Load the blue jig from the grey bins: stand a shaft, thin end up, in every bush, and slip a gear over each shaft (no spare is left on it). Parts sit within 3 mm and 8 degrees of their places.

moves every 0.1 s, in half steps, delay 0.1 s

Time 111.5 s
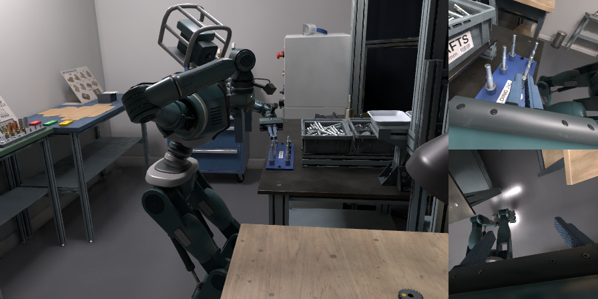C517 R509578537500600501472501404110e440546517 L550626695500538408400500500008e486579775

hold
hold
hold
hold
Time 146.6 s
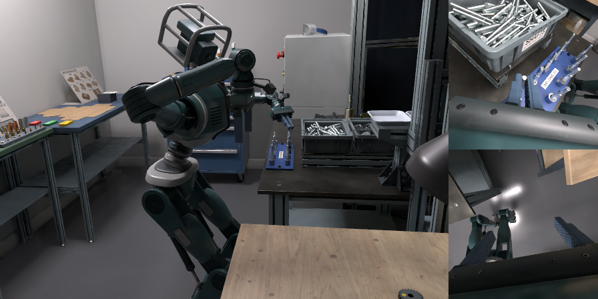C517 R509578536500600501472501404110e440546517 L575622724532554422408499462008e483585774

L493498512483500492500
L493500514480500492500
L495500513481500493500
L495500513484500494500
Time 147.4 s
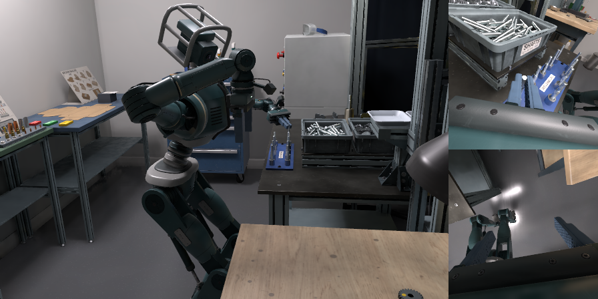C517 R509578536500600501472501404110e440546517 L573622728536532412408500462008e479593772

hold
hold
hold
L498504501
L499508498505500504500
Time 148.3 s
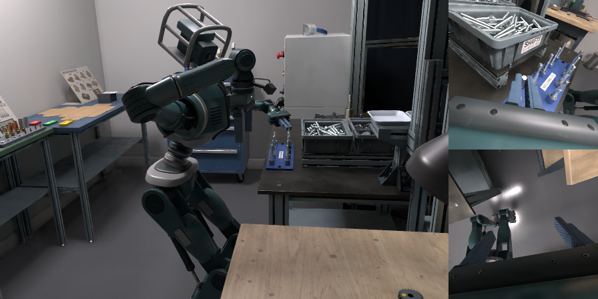C517 R509578537500600501472501404110e440546517 L573625728536534413408499462008e480592772

L498510501
L497512502
L497514502502500503500
L498518504
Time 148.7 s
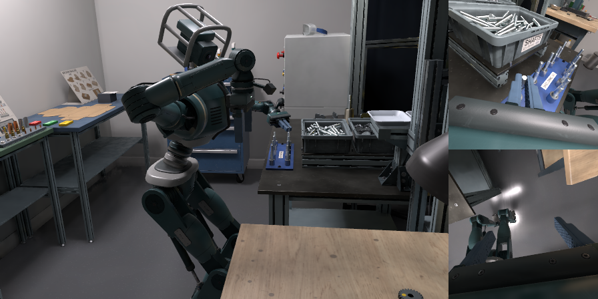C517 R509578536500600501472501404110e440546517 L573625728536534413408500462008e480592772

L498520504
L498514504502502503500
L501500502500500500500
hold
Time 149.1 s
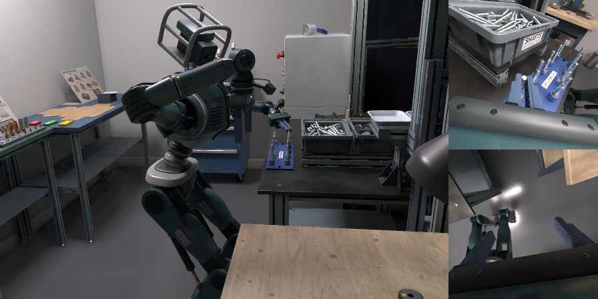C517 R509578536500600501472501404110e440546517 L574626728535534413407499462008e481592772

hold
hold
hold
L499500503499500498524
hold
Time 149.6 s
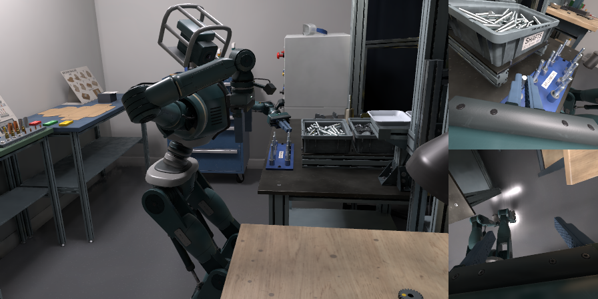C517 R509578536500600501472501404110e440546517 L574626728535534413407499462010e480592772

hold
hold
hold
hold
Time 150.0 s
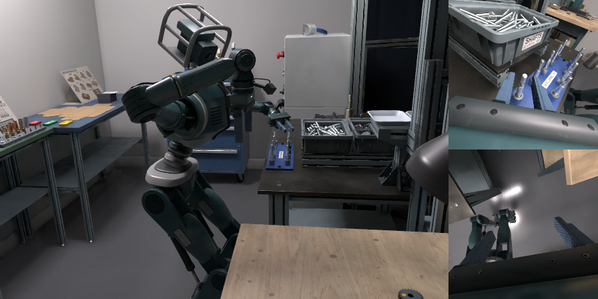C517 R509578537500600501472501404110e440546517 L574626728536534413408500462032e480592772

L499496498
L499484498
L500466500500498507500
L501446502500492522500
L502434499501486540500
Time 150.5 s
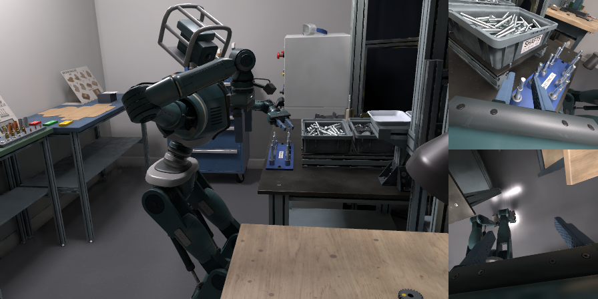C517 R509578537500600501472501404110e440546517 L574621728536535413408496461032e479589773

L503428498501478562500e509450510
L507426496502470578500e524448510
L515430490502462585500e540448509
L524438482503454587500e558452507
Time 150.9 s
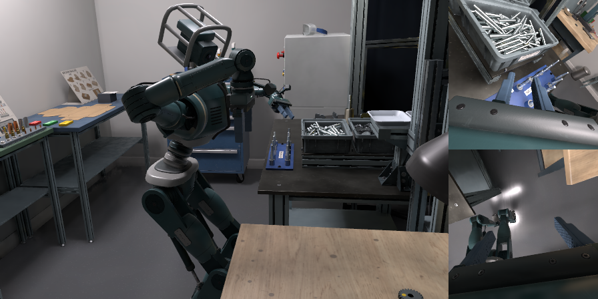C517 R509578537500600501472501404110e440546517 L574608728531550419423463448032e482581775

L535448474507450585500e574460503
L545462467509446581500e595476494
L556474462511440577500
L560486457514436575500
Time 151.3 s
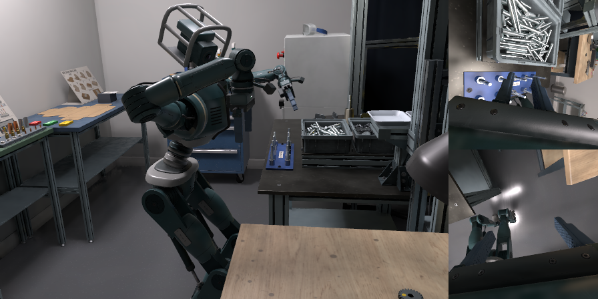C517 R509578536500600501472501404110e440546517 L581597722520570431480434427032e497573775

L562496456516432571500
L562500456520428566500
L562502456524426561500
L562504456526424557500
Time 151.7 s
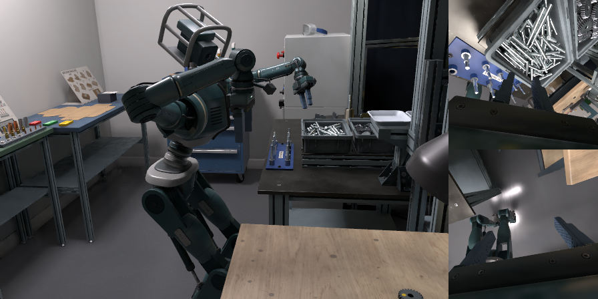C517 R509578537500600501472501404110e440546517 L594595713509585449549452427032e522569768

L560508457530420552500
L559508458531420546500e587470417
L559506458533420538500
L553504464533430531500
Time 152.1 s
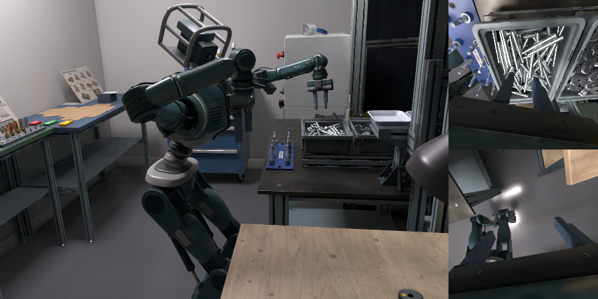C517 R509578537500600501472501404110e440546517 L607597704496595470593493464032e544565752

L538504474525448522500
L523504484515466512500
L508502494508484504500
L502500499
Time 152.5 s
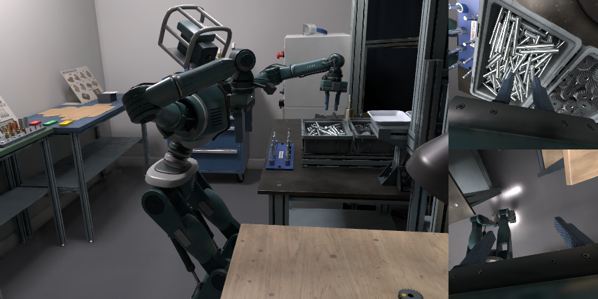C517 R509578536500600501472501404110e440546517 L616597698488598485599513504032e555560736

hold
hold
L502518503496500498483
L504538507489500495500
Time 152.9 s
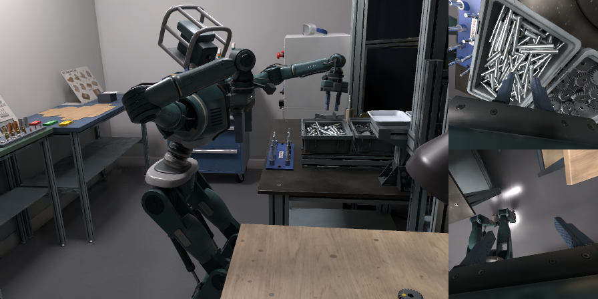C517 R509578536500600501472501404110e440546517 L616598698488598486599513506032e556560735

L504564509486498493500
L503580508484498491500
L501578504488500493500
L498560501492500496500
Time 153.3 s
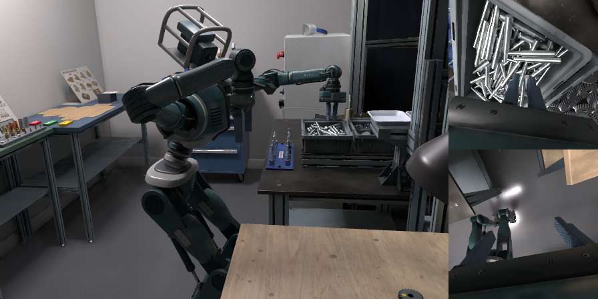C517 R509578537500600501472501404110e440546517 L617614699494597475600508505015e552568743

L497538499
L497522499
L500510500
L501506502500500500485
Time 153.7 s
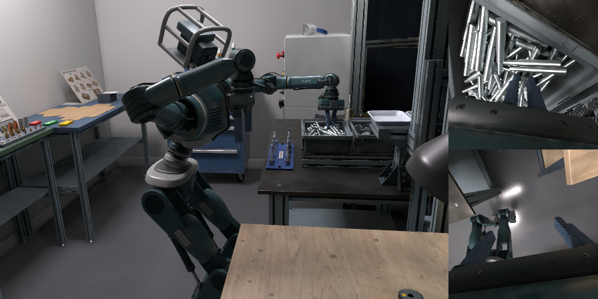C517 R508578536500600501472501404110e440546517 L616619699495596474600507505015e551571745

hold
hold
hold
L500502500
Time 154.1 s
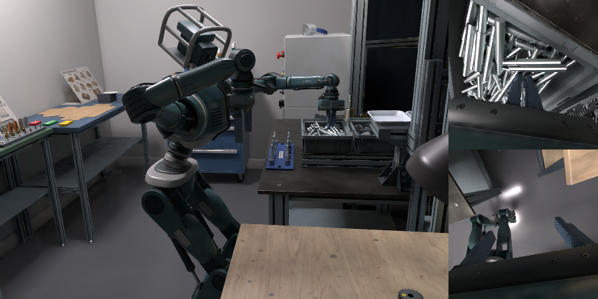C517 R509578536500600501472501404110e440546517 L616619699495596473600507505008e551571745

L500494500
L500484500
L500464500502510499500
L499446503502524496500
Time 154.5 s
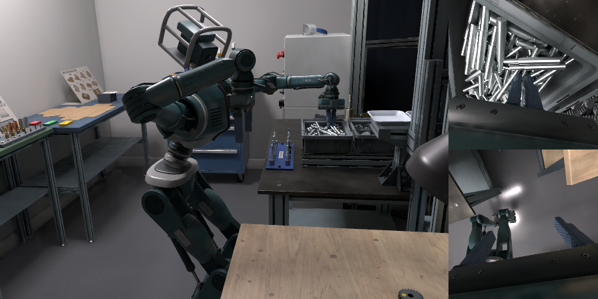C517 R509578537500600501472501404110e440546517 L616617699494596474600507505008e551570744

L499430503504546492500
L498424501506564491500
L498424501506574491500
L498430504506576491500
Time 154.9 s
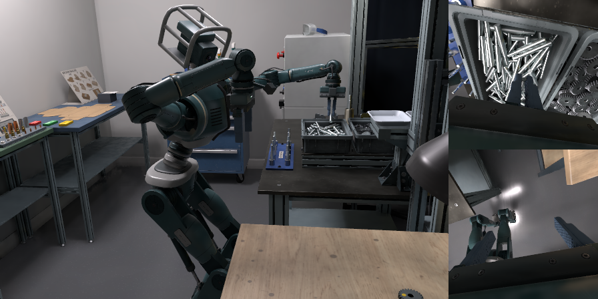C517 R509578537500600501472501404110e440546517 L616602700491598480595502468008e553565741

L498446504504560495500
L499466503503538498500
L500484500502520499500
hold
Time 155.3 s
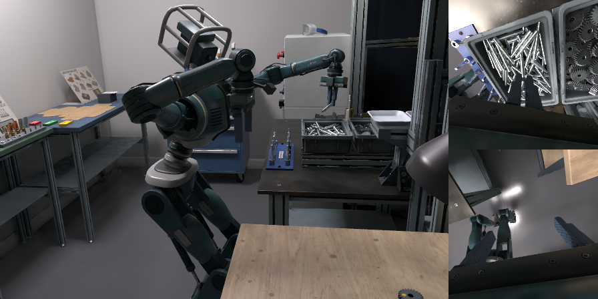C517 R509578536500600501472501404110e440546517 L616592700488598487575500434008e556559735

hold
L486498507493512493500
L465498516484528487500e463510566
L438494530474550476500e432520599
